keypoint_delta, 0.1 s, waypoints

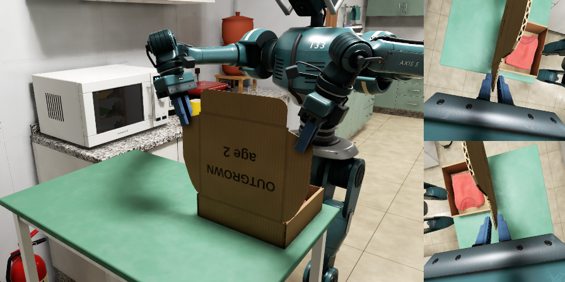R -66 253 930, 30 93 -22, -58 0 -81, 14. L 194 254 735, -29 93 22, 60 0 80, 14. Base. Camera 528, 0 32 95, 100 0 0

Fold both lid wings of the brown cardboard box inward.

R502506498500500500499500500 L498505501500501500500501501 B500500500
